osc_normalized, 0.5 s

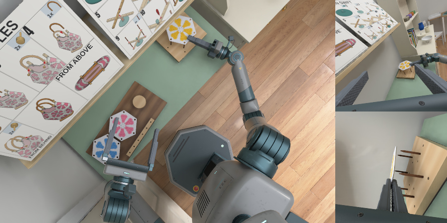R 526 -562 96, 99 14 0, 0 0 -100, 4. L 465 -63 479, 35 -89 -29, -92 -27 -27, 128. Camera 382 -136 1201, 3 -4 -100, -84 -54 -1

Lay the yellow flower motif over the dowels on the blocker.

[-0.005, 0.007, -0.065, 0.009, -0.009, -0.014, 1.00, 0.000, 0.000, 0.000, 0.000, 0.000, 0.000, -1.00]
